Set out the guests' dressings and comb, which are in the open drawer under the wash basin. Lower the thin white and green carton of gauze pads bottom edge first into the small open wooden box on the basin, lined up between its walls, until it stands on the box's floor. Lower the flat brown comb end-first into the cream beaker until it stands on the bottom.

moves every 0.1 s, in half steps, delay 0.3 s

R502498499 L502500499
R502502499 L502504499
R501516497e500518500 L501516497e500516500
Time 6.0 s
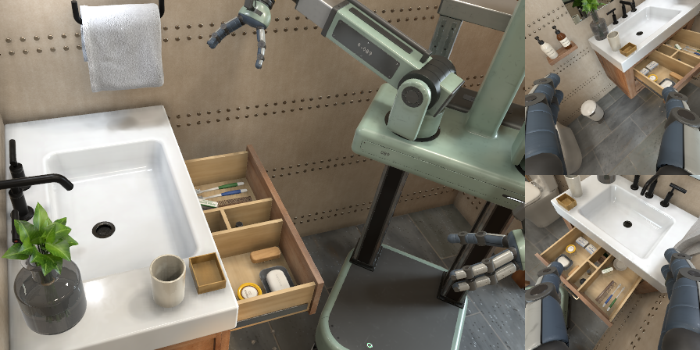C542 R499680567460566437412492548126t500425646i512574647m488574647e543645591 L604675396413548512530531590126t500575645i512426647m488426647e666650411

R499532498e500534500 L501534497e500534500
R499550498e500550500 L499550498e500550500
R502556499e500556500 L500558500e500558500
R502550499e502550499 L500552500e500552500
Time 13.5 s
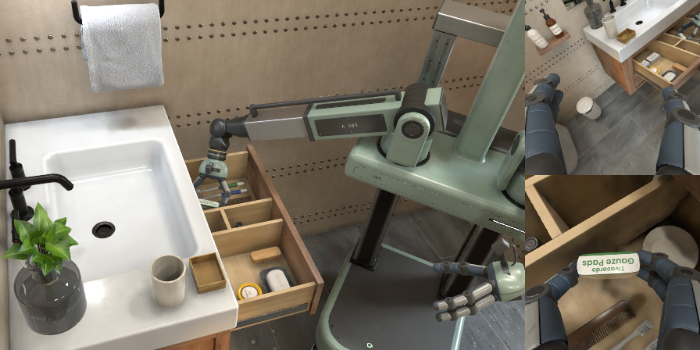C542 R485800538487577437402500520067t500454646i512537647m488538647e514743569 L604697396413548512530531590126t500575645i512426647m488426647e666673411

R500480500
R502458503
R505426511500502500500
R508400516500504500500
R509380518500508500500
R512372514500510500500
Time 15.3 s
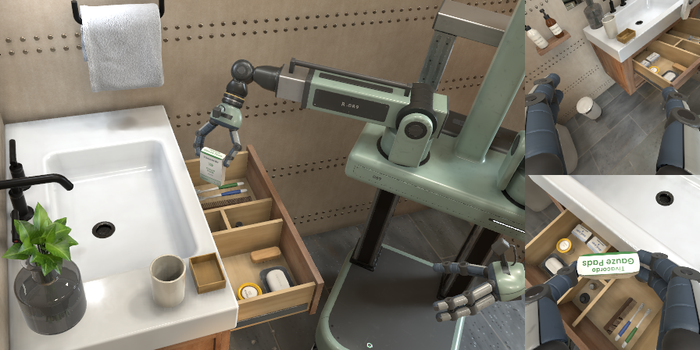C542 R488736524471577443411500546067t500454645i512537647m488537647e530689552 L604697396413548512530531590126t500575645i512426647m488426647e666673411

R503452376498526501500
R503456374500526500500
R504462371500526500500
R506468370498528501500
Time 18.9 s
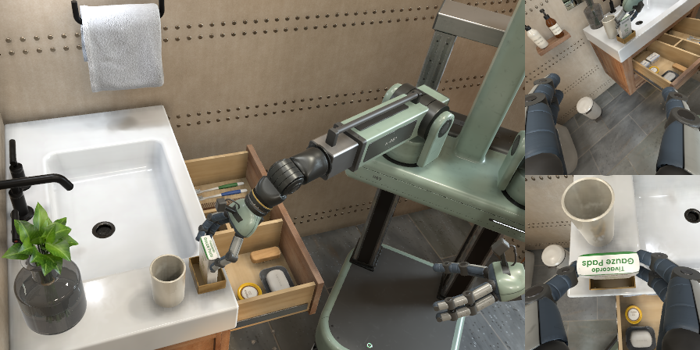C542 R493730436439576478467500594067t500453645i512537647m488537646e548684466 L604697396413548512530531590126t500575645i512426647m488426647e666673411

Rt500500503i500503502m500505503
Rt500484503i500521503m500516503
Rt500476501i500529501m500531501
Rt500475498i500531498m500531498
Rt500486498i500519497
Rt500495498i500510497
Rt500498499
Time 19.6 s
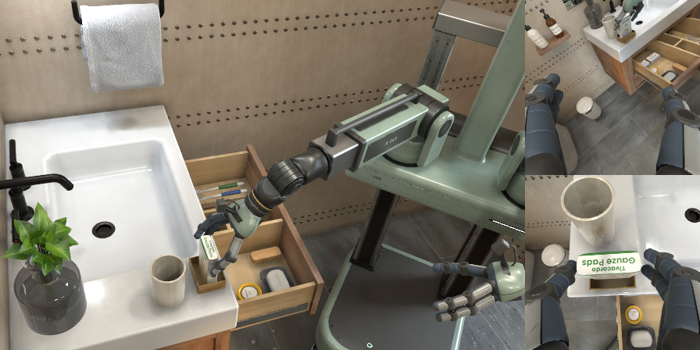C542 R493730436440577478467500594097t500440649i512554650m488553650e548685466 L604697396413548512530531590126t500575645i512426647m488426647e666673411

Rt500498499m500501499
R504490502t500508499i500490500m500490499
R510474505t500512500i500487501m500489500
R521460517501500497500t500511500i500488500m500489500
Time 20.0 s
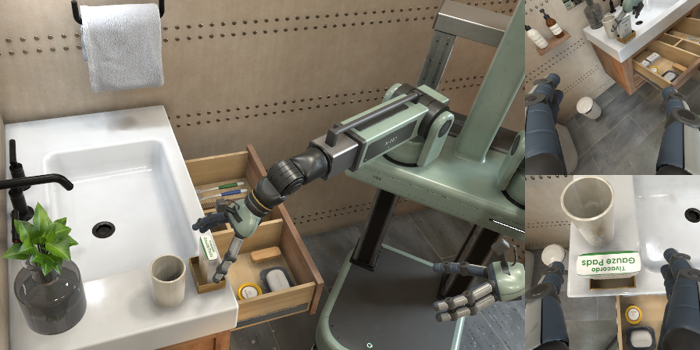C542 R493730436440577478467500594126t500426646i512573647m488573647e548685466 L604697396413548512530531590126t500575645i512426647m488426647e666673411

R532452541502498489500t500509499i500489499m500490499
R532468575503496483500t500507499i500490499m500490499
R521498601505496478500t500506500i500489500m500489500
R507526617506496477500t500506500i500488498m500488500
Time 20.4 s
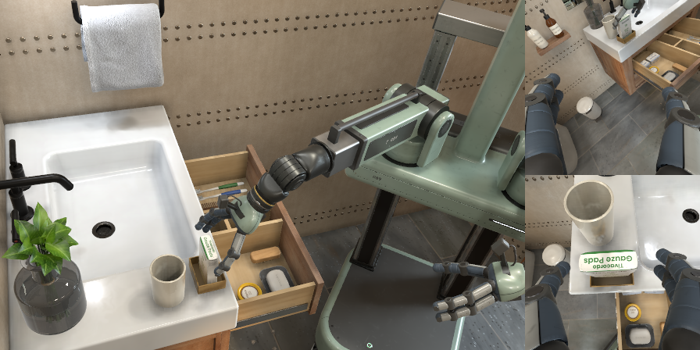C542 R494726437440577478466500594109t500436646i512562647m488563647e550682467 L604697396413548512530531590126t500575645i512426647m488426647e666673411

R496544622506498477500t500507500i500487494m500488495
R492550623506500480500t500508500i500487490m500488492
R489552622504500481500t500509500i500489486m500487485
R486552621505500482500t500509497i500496493m500495493
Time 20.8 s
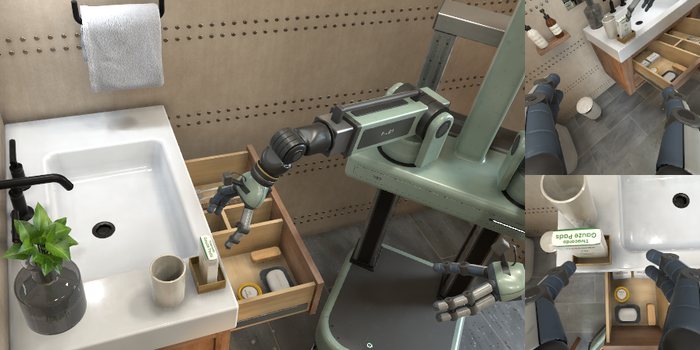C542 R499725454450584479465502593088t500444646i512548646m488550647e550677481 L604697396413548512530531590126t500575645i512426647m488426647e666673411

R483554621506500484500t500509493i500497494m500496493
R482556619506502484500t500509489m500499496
R482558619506502484500t500508490
R482558619507502486500t500504493
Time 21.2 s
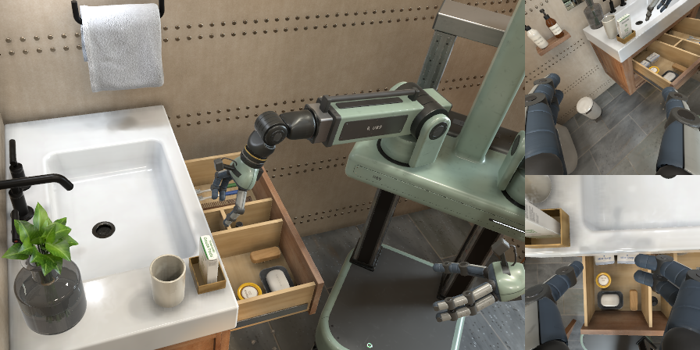C542 R497735476461590481464504593062t500454645i512533633m488534634e544682497 L604697396413548512530531590126t500575645i512426647m488426647e666673411

R483560616507502486500t500503496
R483562614507504486500t500502499i500499500m500499500
R483564614507504486500t500503502i500497499m500496499
R483566614508502487500t500500499i500501500m500500501
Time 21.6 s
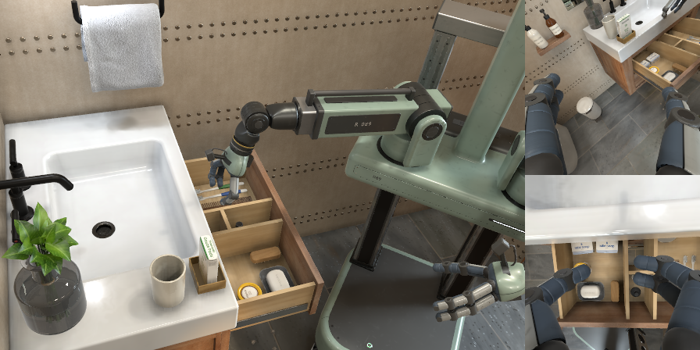C542 R494745498470594484465505594050t500465633i512532631m488532631e537689513 L604697396413548512530531590126t500575645i512426647m488426647e666673411

R485568612508502487500t500500497i500501500m500501500
R486572610507502486500
R486576607507502486500m500501500
R489582603507502486500
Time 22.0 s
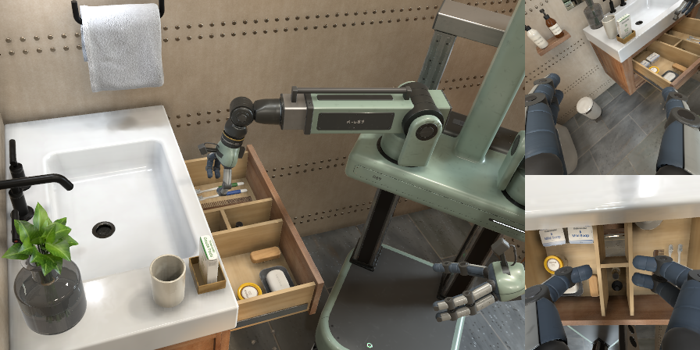C542 R492756516477597488467504594047t500467633i512531630m488531630e530697527 L604697396413548512530531590126t500575645i512426647m488426647e666673411

R491588596510502486500
R495596587510502486500
R498604578510502486500
R501612564508500487500
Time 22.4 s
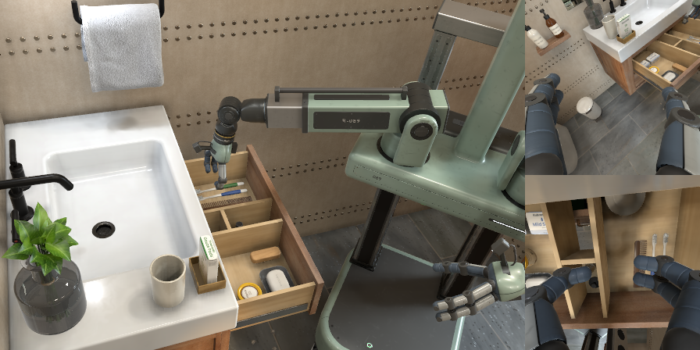C542 R489772539487599492469503595048t500467629i512532631m488532631e522707541 L604697396413548512530531590126t500575645i512426647m488426647e666673411

R503618548507500488500
R504612531505500492500
R504596517504500495500
R504570507
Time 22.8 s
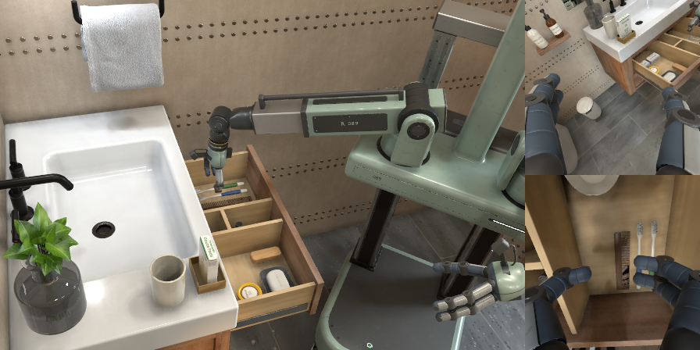C542 R489791554496600498470501595048t500467629i512532631m488532631e515722550 L604697396413548512530531590126t500575645i512426647m488426647e666673411

R504542502
R500520500
hold
hold
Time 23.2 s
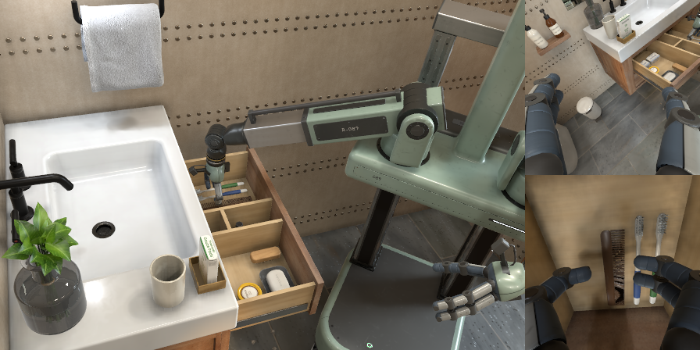C542 R490809558500600500469500595048t500467629i512532631m488532631e512738553 L604697396413548512530531590126t500575645i512426647m488426647e666673411

hold
hold
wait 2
R501496497
hold
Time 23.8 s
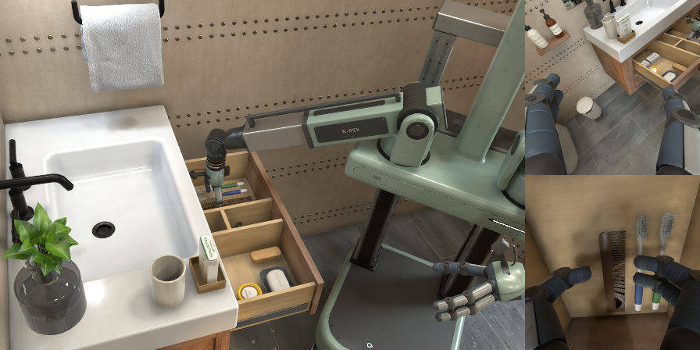C542 R490812558500600500469500595048t500467629i512532631m488532631e512740553 L604697396413548512530531590126t500575645i512426647m488426647e666673411

hold
R502498499
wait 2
R500516500
R500534500
R500548500
R500550500
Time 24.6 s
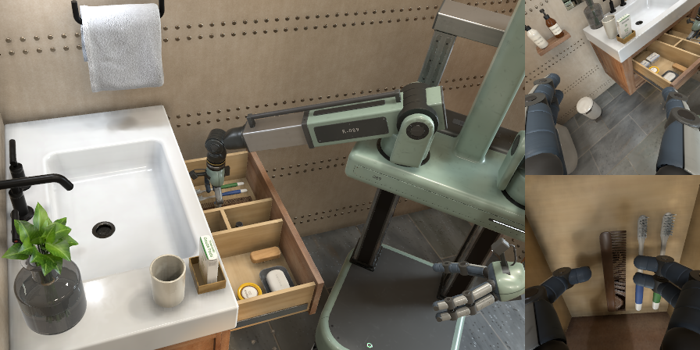C542 R490812558500600500469500595048t500467629i512532631m488532631e512740553 L604697396413548512530531590126t500575645i512426647m488426647e666673411

R500538500
R500524500
R502510499
hold
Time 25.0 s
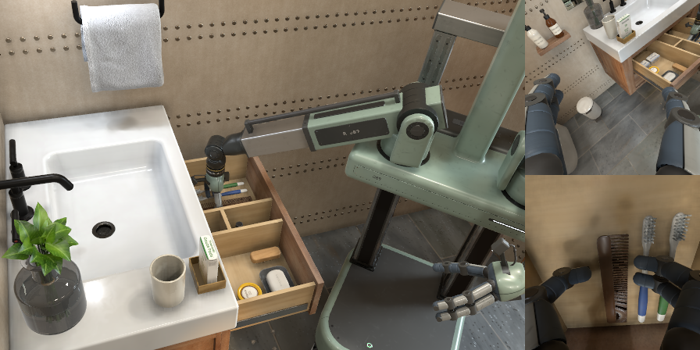C542 R490819558500600500469500595048t500467629i512532631m488532631e512747553 L604697396413548512530531590126t500575645i512426647m488426647e666673411

hold
R500500500t500511500i500488500m500488500
hold
Rt500512500i500488500m500488500
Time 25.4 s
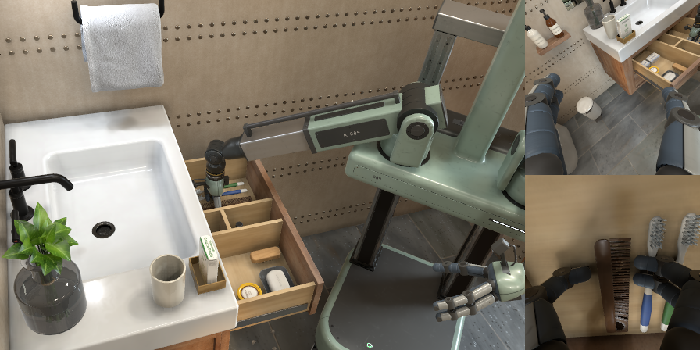C542 R490822558500600500469500595048t500467629i512532631m488532630e512749553 L604697396413548512530531590126t500575645i512426647m488426647e666673411

Rt500500499i500501499m500501499
Rt500502497i500500498m500500498
Rt500503497
Rt500504499i500498500m500498500
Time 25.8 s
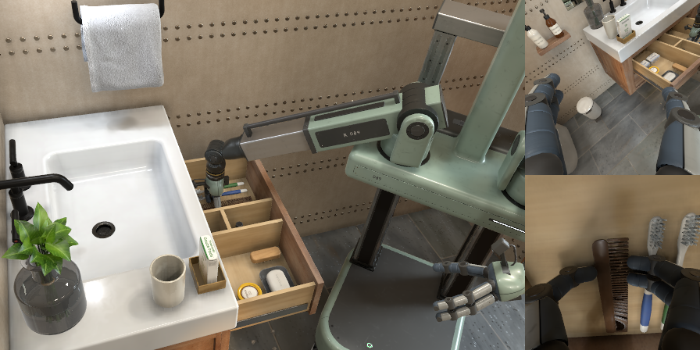C542 R490822558500600500469500595034t500473630i512524631m488525631e511749553 L604697396413548512530531590126t500575645i512426647m488426647e666673411

Ri500498500
hold
Rm500497499
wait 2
R500492500
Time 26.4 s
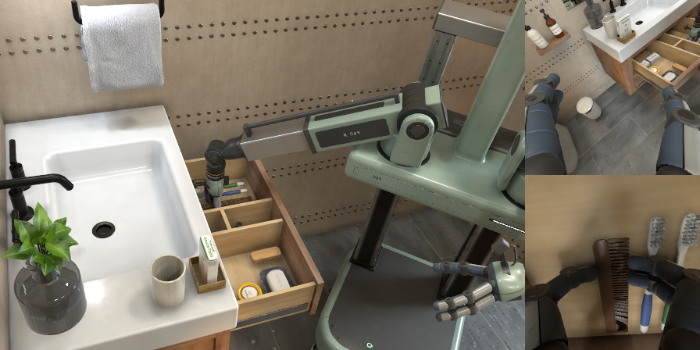C542 R490822558500600500469500595034t500474629i512525630m488525630e511750553 L604697396413548512530531590126t500575645i512426647m488426647e666673411

R500482500
R502466499
R502448496498500501500
R502424484494498506500
R502402470490494511500
R505390456487490516500
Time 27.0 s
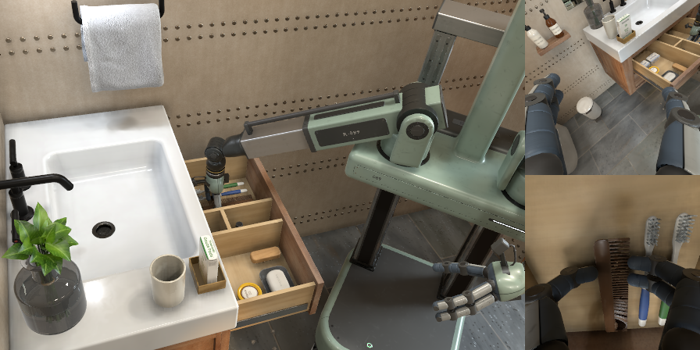C542 R490819558500600500469500595034t500474629i512525630m488525630e512747553 L604697396413548512530531590126t500575645i512426647m488426647e666673411

R506386443484486520500
R504388437482484524500
R503390431482484524500
R502394430482484524500
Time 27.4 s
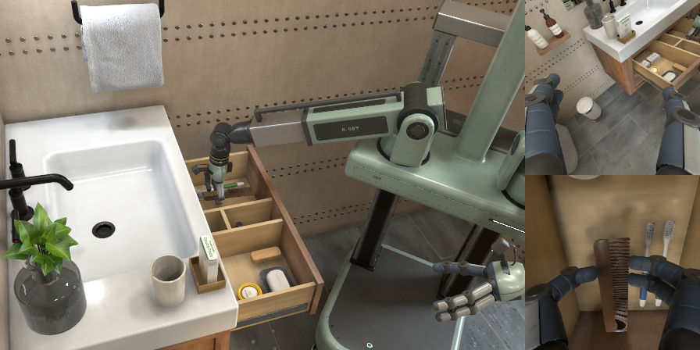C542 R490802552493600494465503594034t500474629i512525630m488525630e516734552 L604697396413548512530531590126t500575645i512426647m488426647e666673411

R501394428481482522500
R501396428481482522500
R498396425481482522500
R497398423481482522500
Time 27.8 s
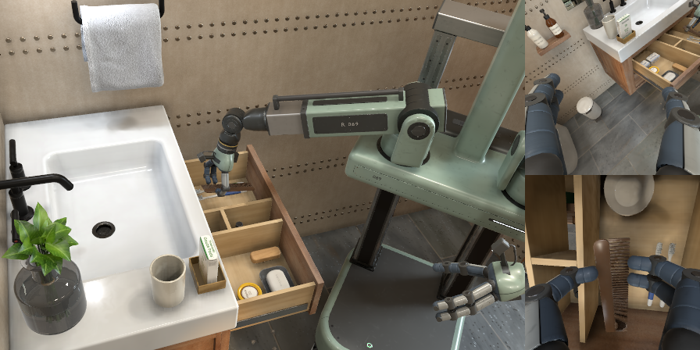C542 R490782540479596482455507589034t500474629i512525630m488525630e526718547 L604697396413548512530531590126t500575645i512426647m488426647e666673411

R495400422481482522500
R493400421481482522500
R492402419483482521500
R492402419482482519500
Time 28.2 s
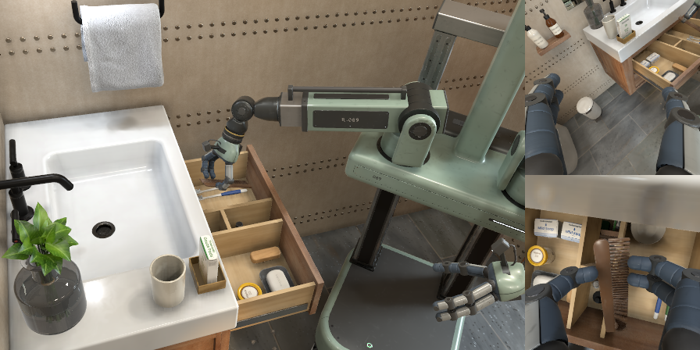C542 R489763526469590469444510583034t500474629i512525630m488525630e532706542 L604697396413548512530531590126t500575645i512426647m488426647e666673411

R491404417482480519500
R490406416482480519500
R488408412482480519500
R487410411482482519500
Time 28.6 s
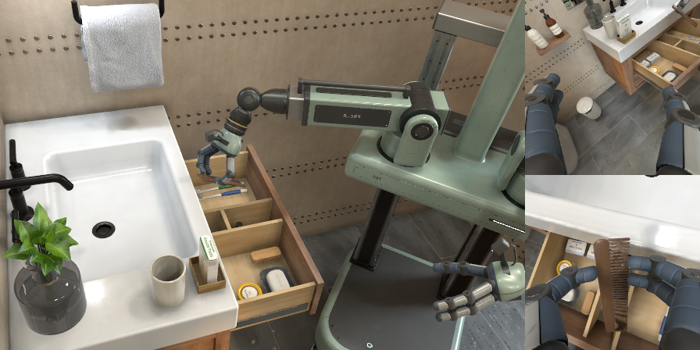C542 R488745511462581455434511575034t500474629i512525630m488525630e535696537 L604697396413548512530531590126t500575645i512426647m488426647e666673411

R484412410483480518500
R484414410483480518500
R483416408483480518500
R483418404480480518500
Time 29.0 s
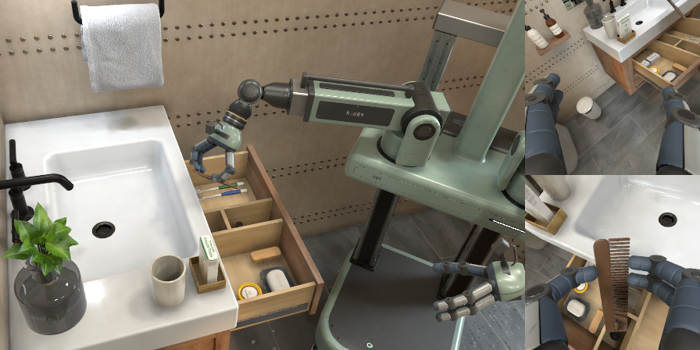C542 R485729495460571442424509565034t500474629i512525630m488525630e535687531 L604697396413548512530531590126t500575645i512426647m488426647e666673411

R482422399480480518500
R479426399480480518500
R478430397479480516500
R477432396479480516500
